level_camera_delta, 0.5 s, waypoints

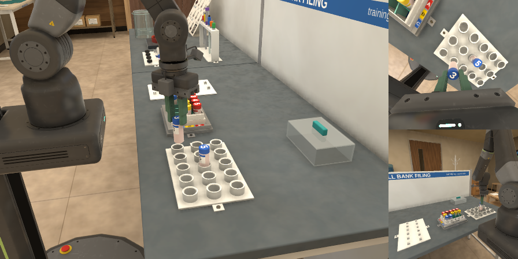R -54 365 779, 0 100 0, 83 0 -56, 26. Base. Camera 502, -1 46 89, 100 3 0

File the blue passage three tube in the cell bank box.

R489451606500500500495 B500500500
